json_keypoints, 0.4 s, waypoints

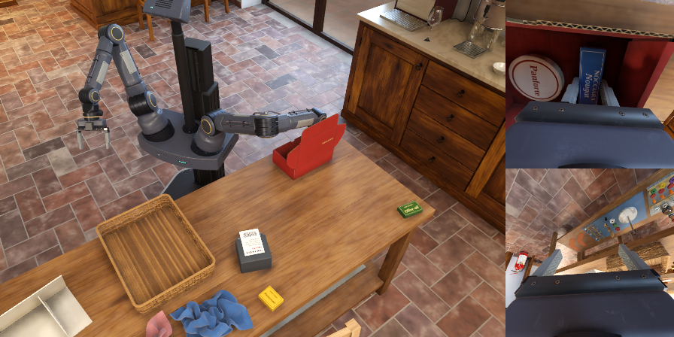R 385 -250 914, 49 21 -85, -40 92 0, 110. L -96 642 772, 0 0 -100, -85 53 0, 39. Base. Camera 1356 920 2112, -65 -27 -71, -38 93 0
{"right": {"points": [326.2, -275.3, 1015.8, 410.8, -309.1, 914.3, 358.6, -190.4, 914.1]}, "left": {"points": [-96.6, 641.7, 892.4, -121.5, 657.7, 772.4, -71.5, 626.5, 772.4]}, "base": [0.0, 0.0, 0.000]}

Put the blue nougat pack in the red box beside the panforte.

{"right": {"points": [326.1, -275.1, 1015.9, 410.6, -308.9, 914.4, 358.4, -190.2, 914.2]}, "left": {"points": [-95.9, 641.5, 889.6, -127.0, 661.6, 769.6, -64.4, 622.4, 769.6]}}
